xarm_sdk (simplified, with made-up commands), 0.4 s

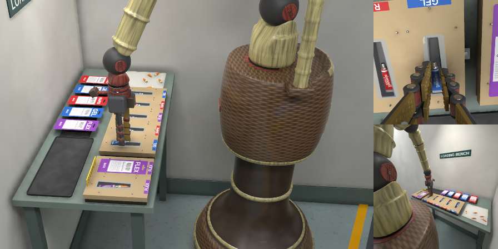R 533 228 51, -1 -1 -100, 9 100 -1, 14. Camera 339 1397 871, -1 -84 -54, -100 -1 3
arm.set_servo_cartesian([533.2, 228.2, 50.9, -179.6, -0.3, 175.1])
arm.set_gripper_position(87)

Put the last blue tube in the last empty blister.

arm.set_servo_cartesian([532.9, 227.9, 51.1, -179.6, -0.4, 175.1])
arm.set_gripper_position(120)
